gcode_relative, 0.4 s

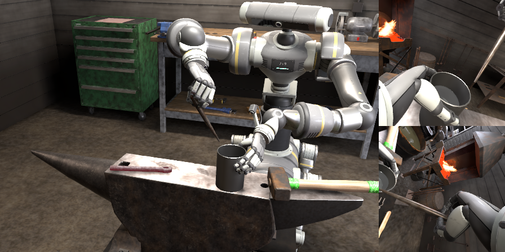R 883 -203 1092, 42 -25 -87, 54 84 2, 2, tips 15 28 90, 15 47 92, 6 38 53, -8 36 47, -18 35 42. L 796 -106 910, 37 -78 -50, -91 -42 -1, 81, tips 12 12 102, 18 -83 105, 3 -82 105, -10 -80 102, -23 -78 90. Camera 1707 5 1421, -88 -24 -41, -27 96 1

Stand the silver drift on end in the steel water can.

T1 G91 G1 X-16.4 Y28.2 Z-55.9 A-1.8 B-2.0 C0.0 S0.0
T2 G91 G1 X0.0 Y0.0 Z0.0 A0.0 B0.0 C0.0 S67.4
